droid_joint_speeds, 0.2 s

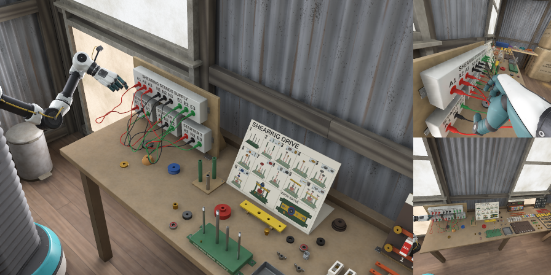R joints 32 28 87 -32 -102 100, 483 -567 248, 37 -39 -84, -44 -87 22, 37, tips 14 12 113, 15 83 114, 7 44 74, -10 41 64, -22 40 58. Torso joints 397. Base. Camera -1132 -1449 1271, 77 22 -59, 28 -96 0

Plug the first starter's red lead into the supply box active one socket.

[-0.33, 0.10, 0.70, 0.22, -0.19, 0.08, 0.61, 0.005, -0.001, 0.000, 0.000, 0.000, 0.000, 0.000, 0.000, 0.000, 0.000, 0.000, 0.005, 0.000, 0.000, 0.000, 0.000, -0.001, 0.000, 0.00]
